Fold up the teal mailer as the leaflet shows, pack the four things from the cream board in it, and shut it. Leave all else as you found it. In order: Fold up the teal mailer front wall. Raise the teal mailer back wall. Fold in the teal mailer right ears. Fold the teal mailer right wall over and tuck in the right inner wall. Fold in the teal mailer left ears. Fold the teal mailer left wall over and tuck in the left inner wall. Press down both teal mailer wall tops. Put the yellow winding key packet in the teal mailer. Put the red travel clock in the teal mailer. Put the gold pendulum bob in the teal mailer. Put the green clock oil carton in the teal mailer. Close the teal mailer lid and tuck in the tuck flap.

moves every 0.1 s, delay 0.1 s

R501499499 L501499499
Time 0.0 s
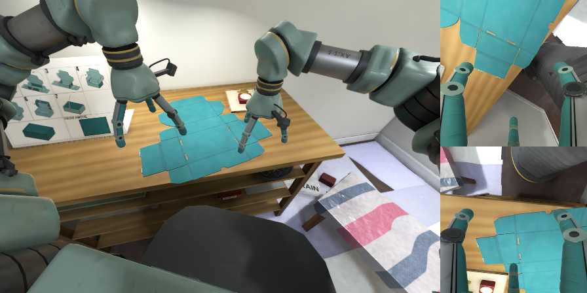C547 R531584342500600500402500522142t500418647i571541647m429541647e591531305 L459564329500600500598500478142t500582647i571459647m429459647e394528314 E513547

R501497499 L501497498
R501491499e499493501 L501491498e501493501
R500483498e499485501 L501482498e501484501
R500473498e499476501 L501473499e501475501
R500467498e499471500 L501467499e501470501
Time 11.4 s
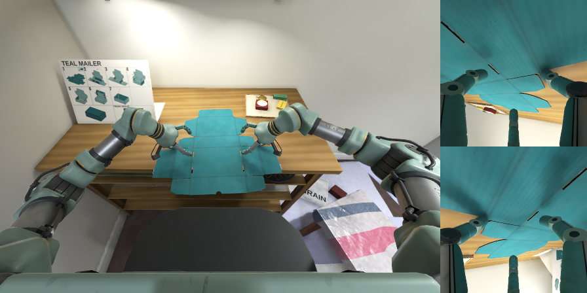C550 R535632366455584530411457489099t500443646i550529647m450529647e613580302 L462631364542585533410543504100t500558646i550471647m450471647e395599291 E500550

R503499484 L503500496499505500500
R502499488499503500500 L502500497
R501498492499502501500 L501498498499503499500t500500501
R503487497496500504500 L499488501496503496500
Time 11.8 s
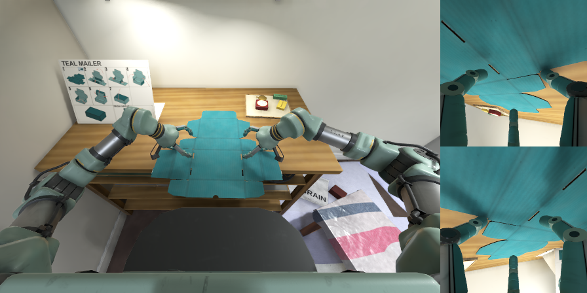C550 R536632361457585531410457494099t500442646i550529647m450529647e616580299 L463631363543585530410542509101t500559646i550471647m450471647e395598292 E500550

R506475501493498507500t500498501 L499476505493503493500
R509467492492497512500t500500501 L507469504490502490500t500499500
R512467477492496516500 L519471499489501489500
R514473462492495519500 L529477494488500489500
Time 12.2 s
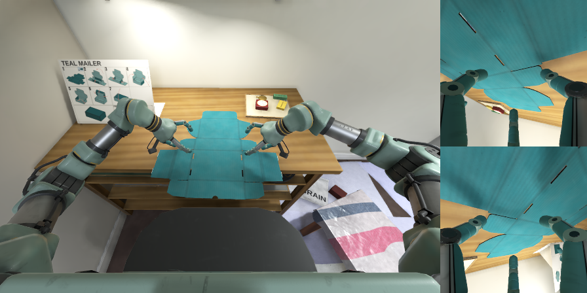C551 R538625360450583524414449496100t500441647i550529647m450529647e618578298 L464625364550584522414550507100t500559647i550471647m450471647e395595294 E500550

R515478455493495521500t500501500 L534481492488500489500
R514486451495495521500 L536488491487500490500
R513491449496496522500 L537493491487500490500
R513495448497497522500 L537497491486500490500
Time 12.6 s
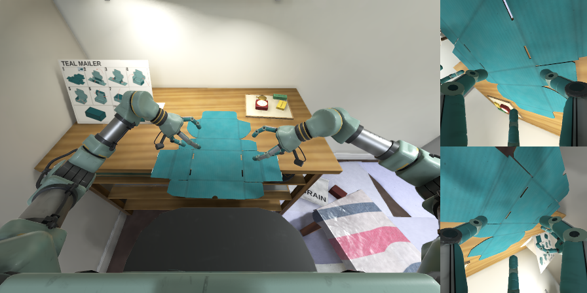C550 R542618345431570515428430496100t500442647i550529647m450529647e628578286 L475619361560579510421561499100t500559647i550471647m450471647e401595299 E500550

R513496448497497522500 L537499492486500490500
R513497448497497522500 L538501492486501491500
R512498447497496522500 L538502492487501491500
R512499448497497522500 L538502491487500491500
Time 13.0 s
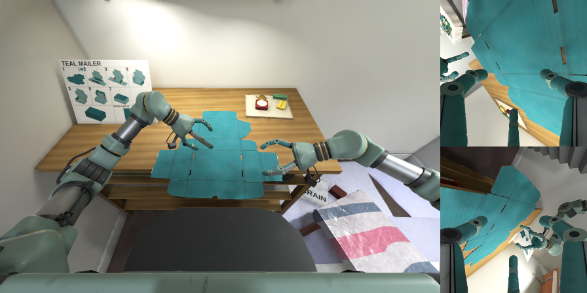C550 R546617328415551510448415497100t500442647i550529647m450529647e637580268 L488619359569573497428568489100t500559647i550471647m450471647e409598303 E500550

R512499451497497521500 L535502491487500491500
R508499465498498515500 L525501494491500493500
hold
R500498493
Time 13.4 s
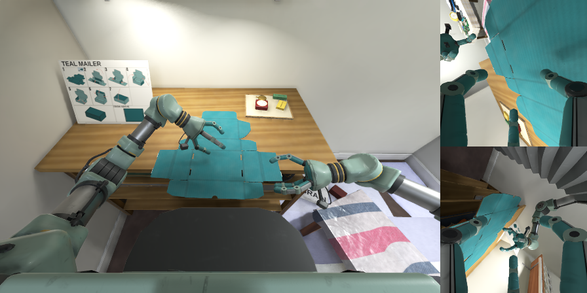C550 R549616313406532506467405499100t500442647i550529647m450529647e642578253 L499620356575565488434573480100t500559647i550471647m450471647e418601306 E500550

hold
L499499499500500500500
hold
hold
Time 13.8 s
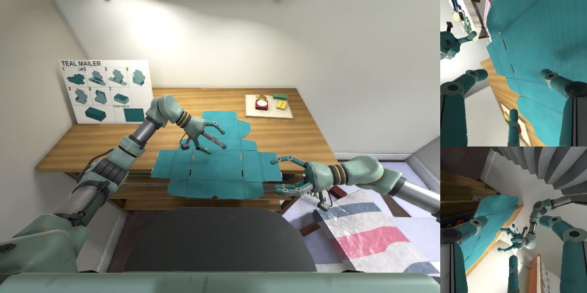C550 R549616313405531506469405499100t500442647i550529647m450529647e642578252 L500620356576564488435573480100t500559647i550471647m450471647e419601306 E500550

L499499498
L498499498
R499499499
hold
